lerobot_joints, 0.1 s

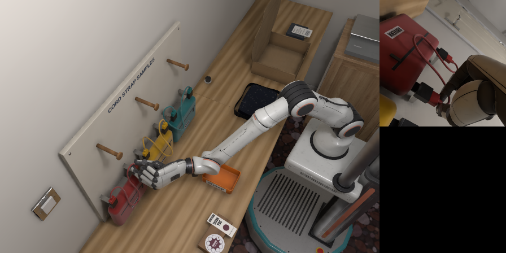R joints -52 44 94 26 -60 -80, 652 622 242, 99 13 3, -13 99 3, 0, tips 16 60 175, 23 84 178, 9 64 89, -14 61 79, -31 59 72. Torso joints 542. Camera 114 1022 1368, 34 -48 -81, -82 -57 0
{"j1.pos": -52.0, "j2.pos": 44.4, "j3.pos": 94.0, "j4.pos": 25.5, "j5.pos": -59.6, "j6.pos": -80.0, "grip.pos": 0, "thumb_x.pos": 16.3, "thumb_y.pos": 60.1, "thumb_z.pos": 174.7, "index_x.pos": 22.7, "index_y.pos": 84.5, "index_z.pos": 178.4, "middle_x.pos": 9.4, "middle_y.pos": 64.4, "middle_z.pos": 89.0, "ring_x.pos": -14.0, "ring_y.pos": 61.1, "ring_z.pos": 79.0, "little_x.pos": -31.2, "little_y.pos": 59.4, "little_z.pos": 71.8, "t1.pos": 541.8}

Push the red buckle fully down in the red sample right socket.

{"j1.pos": -51.9, "j2.pos": 44.9, "j3.pos": 94.8, "j4.pos": 25.8, "j5.pos": -58.6, "j6.pos": -80.6, "grip.pos": 0, "thumb_x.pos": 24.5, "thumb_y.pos": 89.5, "thumb_z.pos": 161.5, "index_x.pos": 28.4, "index_y.pos": 49.3, "index_z.pos": 162.9, "middle_x.pos": 9.3, "middle_y.pos": 63.9, "middle_z.pos": 89.1, "ring_x.pos": -14.2, "ring_y.pos": 61.5, "ring_z.pos": 78.7, "little_x.pos": -30.5, "little_y.pos": 58.9, "little_z.pos": 72.3, "t1.pos": 540.6}
